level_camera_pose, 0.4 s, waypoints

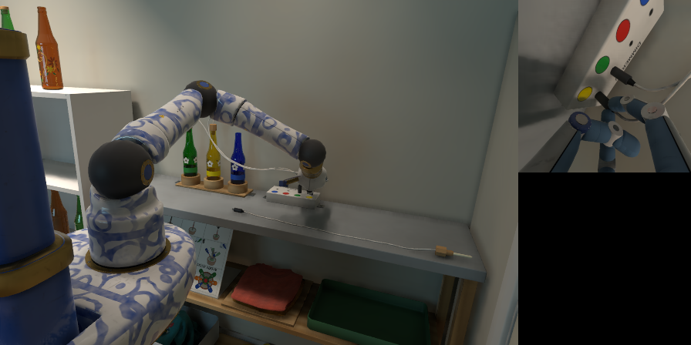R 182 364 1057, 15 65 75, 21 -76 61, 20, tips 0 28 102, 9 9 145, -8 10 144. Base. Camera 424, 1 28 96, 100 -2 0
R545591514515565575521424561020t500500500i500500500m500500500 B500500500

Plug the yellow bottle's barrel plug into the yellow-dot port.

R546591515515565574522424562002t500500499i485490491m514489491
